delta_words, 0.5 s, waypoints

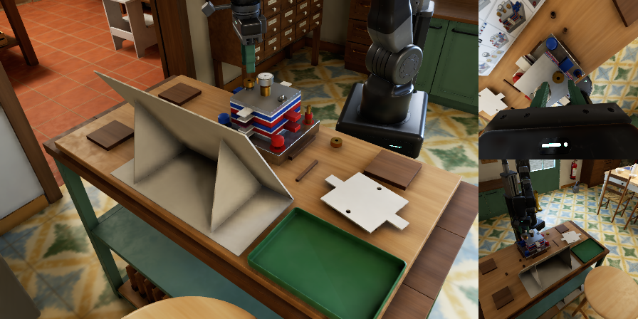R -2 428 924, 0 100 0, -21 0 98, 39. Base. Camera 645, -4 62 78, 100 6 0

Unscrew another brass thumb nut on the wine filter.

R down 31 away 1 cw 66 B500500500
